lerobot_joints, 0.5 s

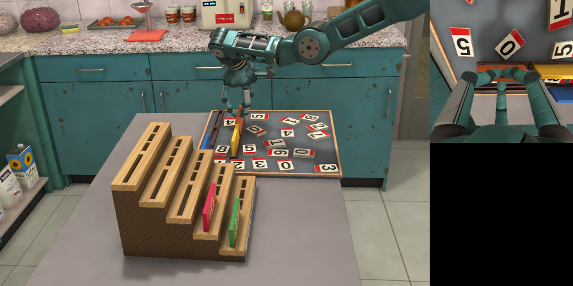R joints 12 51 41 -40 -96 -86, 598 -177 66, 0 0 -100, 31 95 0, 6, tips 0 -9 151, 8 5 150, -14 8 153. Torso joints 733. Base. Camera 179 1066 644, 34 -82 -46, -93 -35 -6
{"j1.pos": 11.5, "j2.pos": 51.3, "j3.pos": 41.1, "j4.pos": -39.8, "j5.pos": -96.1, "j6.pos": -86.4, "grip.pos": 4, "thumb_x.pos": 0.0, "thumb_y.pos": -9.4, "thumb_z.pos": 150.6, "index_x.pos": 8.1, "index_y.pos": 4.7, "index_z.pos": 150.4, "middle_x.pos": -13.8, "middle_y.pos": 7.9, "middle_z.pos": 153.1, "t1.pos": 733.3, "forward.pos": 0.0, "left.pos": 0.0, "turn_left.pos": 0.0}

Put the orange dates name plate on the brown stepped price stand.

{"j1.pos": 10.2, "j2.pos": 44.3, "j3.pos": 65.6, "j4.pos": -34.5, "j5.pos": -109.1, "j6.pos": -78.7, "grip.pos": 0, "thumb_x.pos": 0.0, "thumb_y.pos": -3.3, "thumb_z.pos": 147.6, "index_x.pos": 0.1, "index_y.pos": -0.3, "index_z.pos": 145.4, "middle_x.pos": 1.0, "middle_y.pos": -0.9, "middle_z.pos": 145.1, "t1.pos": 733.3, "forward.pos": 0.0, "left.pos": 0.0, "turn_left.pos": 0.0}
